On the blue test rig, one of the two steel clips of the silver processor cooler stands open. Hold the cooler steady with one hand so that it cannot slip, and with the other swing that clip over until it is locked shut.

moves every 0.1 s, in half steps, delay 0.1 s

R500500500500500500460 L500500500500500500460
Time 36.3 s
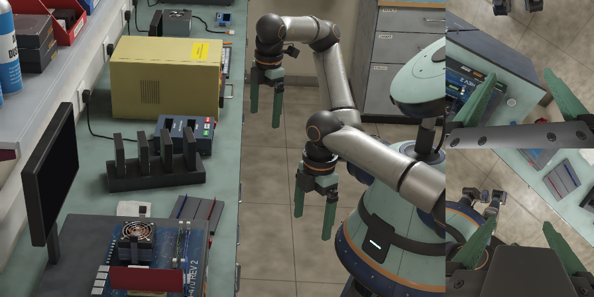C531 R535694609500600499446501584080e575658663 L556712525500600500554500416080e608663478

R494504501498502500460e489508506 L489504508506492501460
R484512501496504501460e474520513 L471512518517482503460
R472522503496504499460e468526514 L458518527525474503460
R466526503494506499460 L454518527527472503460
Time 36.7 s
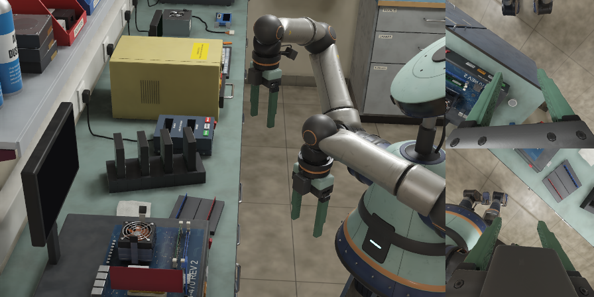C531 R533696609500600497447502585056e572660664 L552713528498600508561508421053e607664477

R464528503492508500460 L456516527527472503460
R462530503492508500460 L456514527525472505460
R458532504492508502466 L454516527527472505500
R458532504492508502500 L454516525527474505500
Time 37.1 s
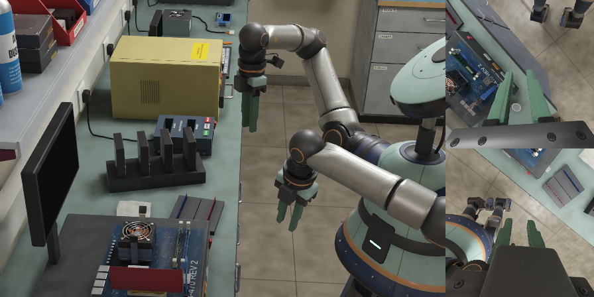C531 R524702610501600491452508587020e567665667 L542717534492596527576523439017e604670475

R460530504492508500500 L456514525525472503500
R460530504492508500500 L456514525525472503500
R460532506492508502500 L456516527525472505500e494518491
R462532503492506502500 L456514525525472505500e496518491
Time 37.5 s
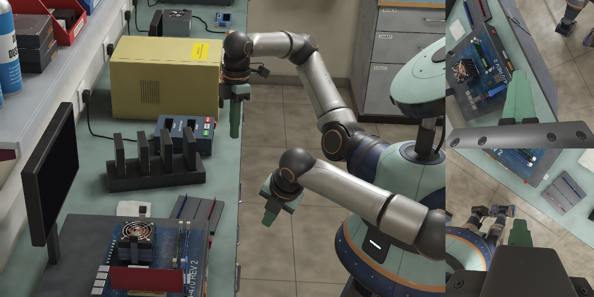C531 R516709611500599485457513589000e562671669 L532720540483589543585535462000e601675473

R460530504490508502500 L454514525527472505500e492522491
R458530504492508500500 L454514523527474505500e490524492
R460532504492508500500 L454514523527474505500
R462532502492508502500 L456514523525472503500
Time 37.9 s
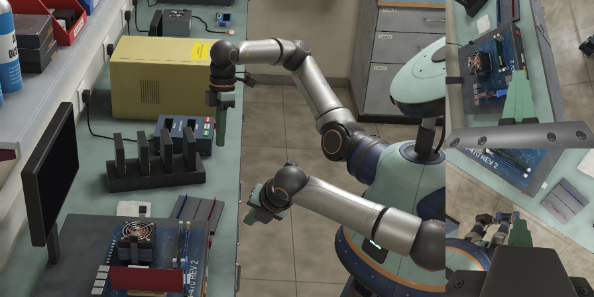C531 R507716611499598479462519591000e558676671 L522723545470578555590543488000e599680472

R460530502492508502500 L456514523525472503500
R460532504492508500500 L454514523525472505500
R460532502492508500500 L453514522527472505500
R462532502492508502500e488516500 L455516521527472503500
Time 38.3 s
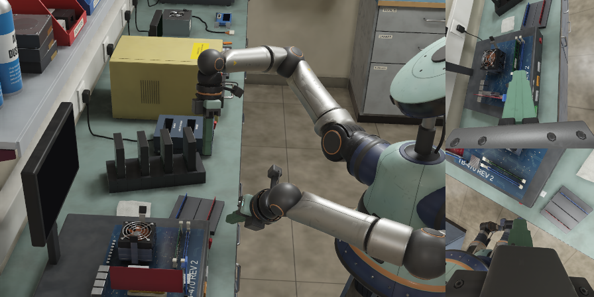C531 R498723612498596472468525591000e554681671 L512726551456565561588545516000e597684471

R460532502492508502500 L453514520525472505500
R460530502492508502500 L455514519525472505500
R460532502490508500500 L455516519525472505500
R462532502490508500500 L455516519527472503500
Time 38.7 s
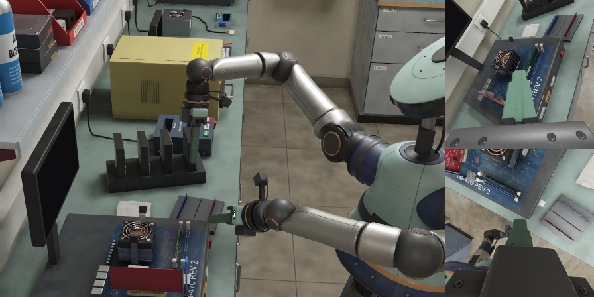C531 R489730612495594466474531591000e551685671 L502730555441552562581541543000e594686474

R461532500492508502500 L453514520527472503500
R461532498492508502500 L454514517525472505500
R461534498492508502500 L454514517525472505500
R459534500492508502500 L454514515527472505500e476486574
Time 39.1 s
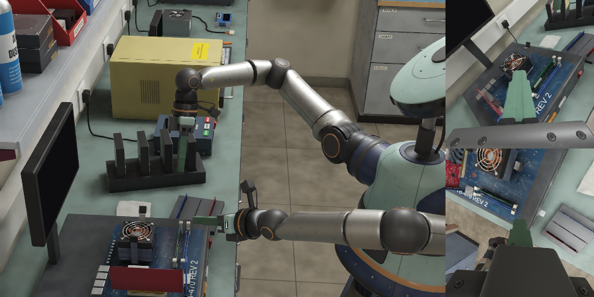C531 R481737612493592460479538590000e547689671 L492733559428538558569532565000e590682484

R461534498492506500500 L456516513527472505500e473510560
R462532493492506500500 L458520512525472505500e473528550
R462534493492508502500 L458520514525472505500e473542540
R464534493490508502500 L458522514525472503500e474554532
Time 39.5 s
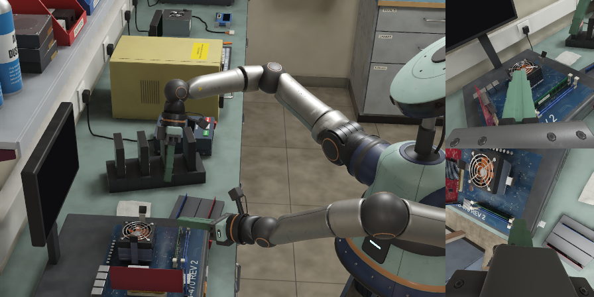C531 R472745611491589455484543589000e543692668 L483737563416525548552518583000e584683498

R465534489490508502500 L458524514525472503500e475564529
R469534488492508502500 L462526512525472503500e477576527
R473530487494506501500 L460532514521478502500e482590522
R477526486494504501500 L457540519
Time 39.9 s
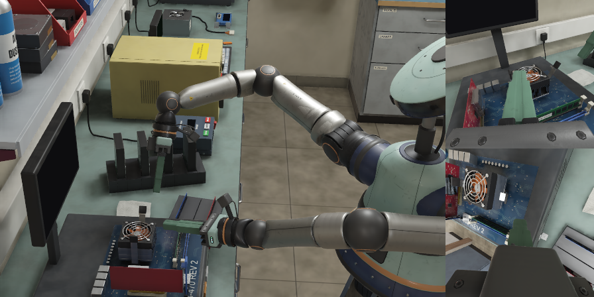C531 R465752609488586450489549587000e539693665 L474743566407515533534502594000e579697505

R481524485494504501500e490500490 L464544515502498502500e498620511
R485522487496504501500e487502488 L478540511e506622499
R491518485498502500500 L487538496e513592502
R495516487 L496530501e511560506
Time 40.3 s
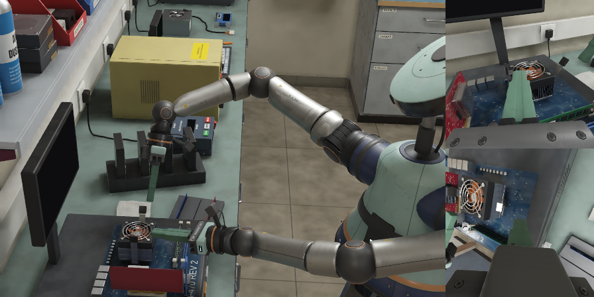C531 R461757606486584448492551585000e535692662 L467751568406514531531500595000e578721508

R496510493 L500520502500500500500e509536502
L500510500e504516501
L500504500
hold
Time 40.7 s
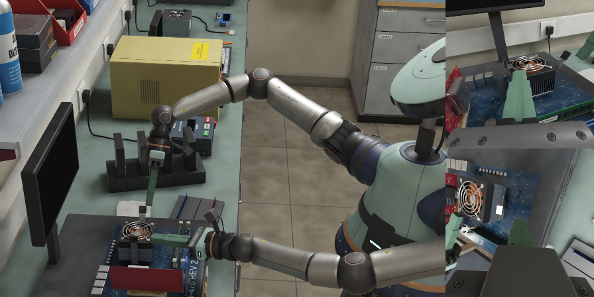C531 R461759605486584448492552585000e534693660 L466754568406514531531500595000e579729509

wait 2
L500492500
L500482498
L493484497500504500500
L489496494500506500500
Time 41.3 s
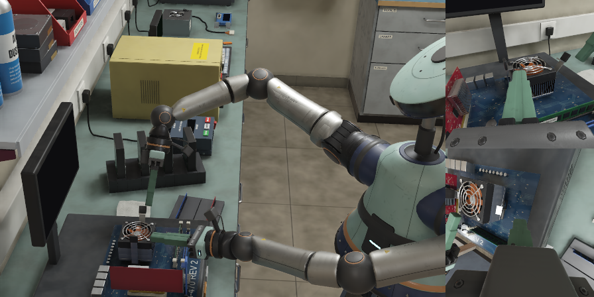C531 R461759605486584448492552585000e534693660 L466753568406514531531500595000e579728508

L491508498e505522507
L498516500500502500500e508534509
L502518500e509532506
L501520496e507526505
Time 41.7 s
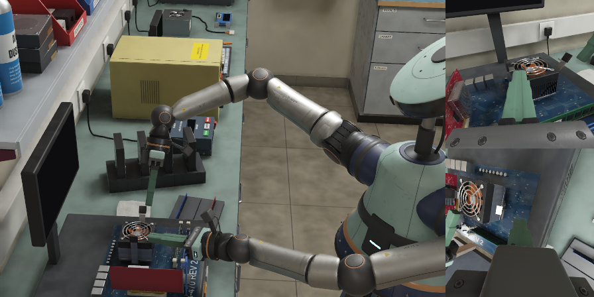C531 R461759605486584448492552585000e534693660 L465753568407514534534500594000e580731509

Le505516503
hold
hold
hold
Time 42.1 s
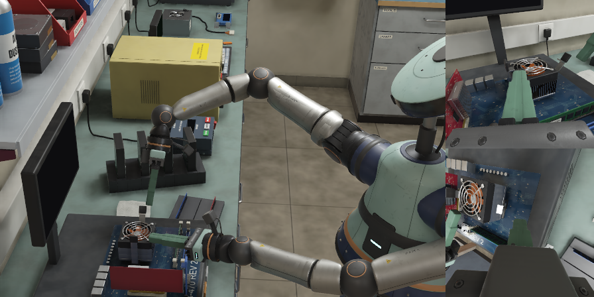C531 R461759605486584448492552585000e534692660 L465753568407512534534500594000e581735510

R487506488
R479506478
R482500473
R490490471
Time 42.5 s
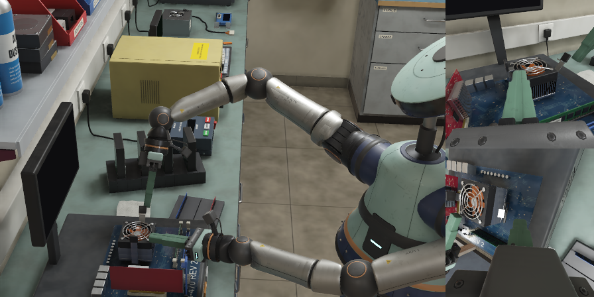C531 R459759602486584448492552585000e532692657 L465753568407511534534500594000e581735510

R494484471
R496484470
R496488468
R494490469
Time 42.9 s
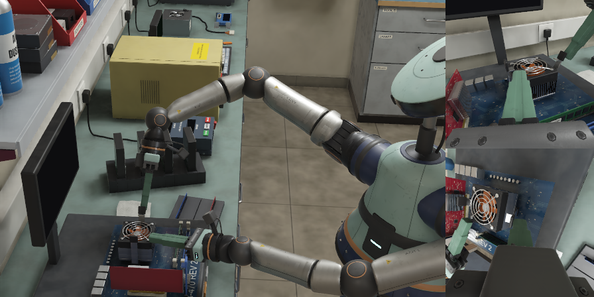C531 R458756596486584448492551585000e530689654 L465753568407511534534500594000e581735510

R494494471
R495496474
R498500478
R498500478
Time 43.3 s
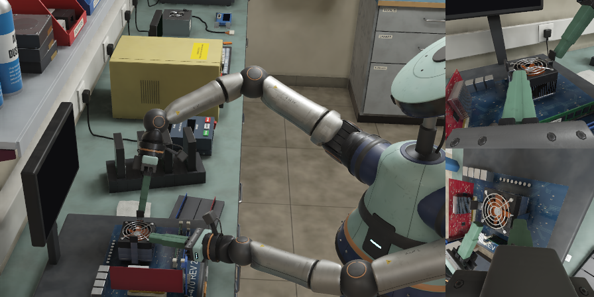C531 R458754590486584448492551585000e528687650 L465753568407511534534500594000e581735510

R497500474
R496500468
R496500468
hold
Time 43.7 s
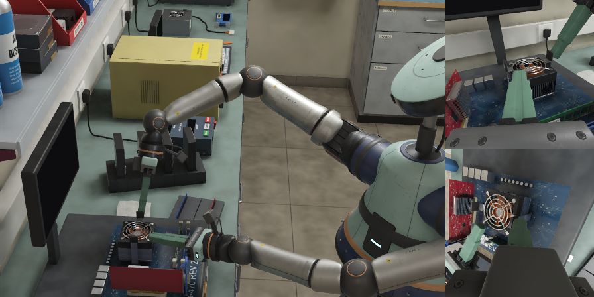C531 R458754589486585449493550586000e528686648 L465753568407512534534500594000e581735510

R496500470494498499500
L496522493
hold
hold
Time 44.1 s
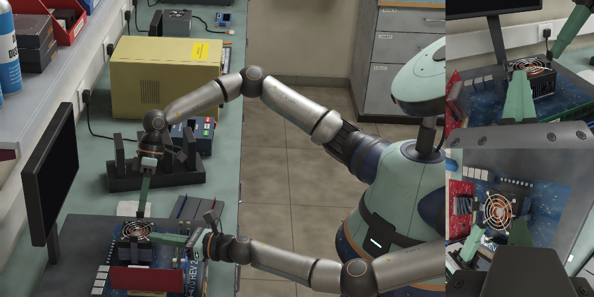C531 R458754589486585449493550586000e527686648 L466753568407511534534501594000e581735510

R498498492
R500490512 L496516493
R502468528 L503494495
R504444540498500500540 L514468499499500494540
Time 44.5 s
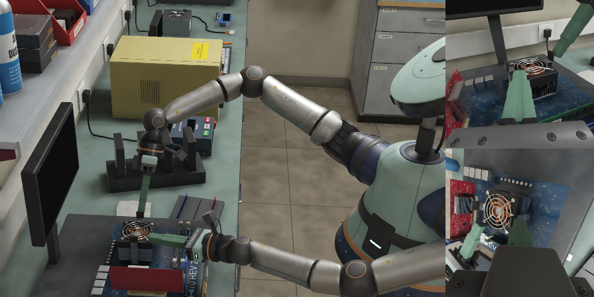C531 R458752591487584448492552585000e528687650 L465753567407512534534500594000e581735510

R507438544500500500540 L530438496500500498540
R509434537500500500540 L544430487500500498540
R509438535500500500540 L549434480500500498540
R507444533500500500540 L549438482500500500540
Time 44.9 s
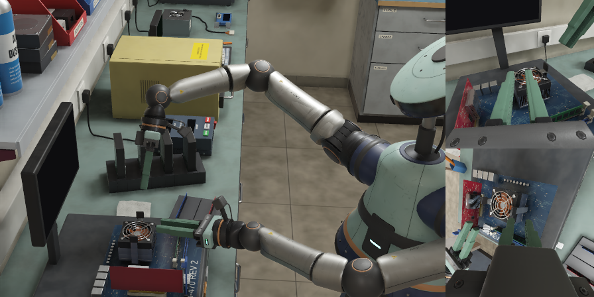C531 R459739599486584448492552585022e533685655 L473741566407514534534500594022e580724498

R505456527500500500540 L544452485500500500540
R504466522500500500540 L536464487500500500540
R502482512500500498536 L521480492500500500536
R501496504 L506494499
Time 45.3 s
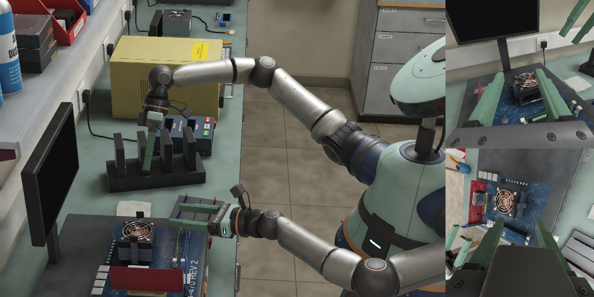C531 R460730605486584447492552585058e536683658 L482731562407514533534500594058e582715487

R500502500500500500500
hold
hold
hold
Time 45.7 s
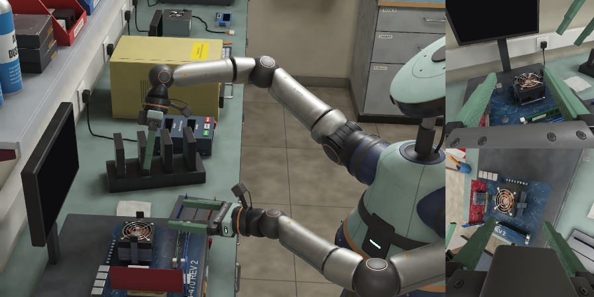C531 R460730605486584447492552585080e536683658 L482731562407514533534500594080e582714486

hold
hold
R500500500
hold
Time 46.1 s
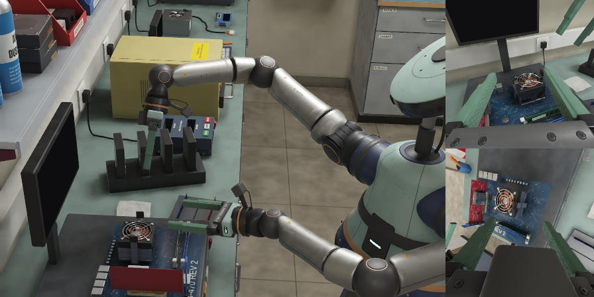C531 R460730605486584447492552585080e536683658 L482731562407514533534500594080e582714487

hold
hold
hold
hold
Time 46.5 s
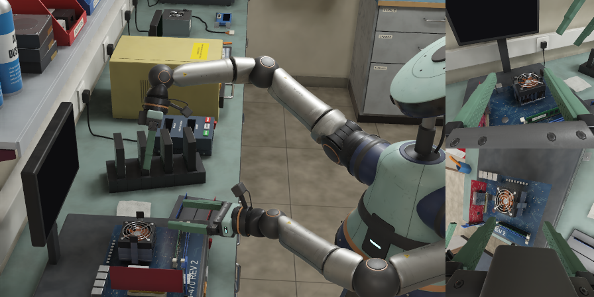C531 R460730605486584447492552585080e536683658 L482731562407514533534500594080e582714487

done
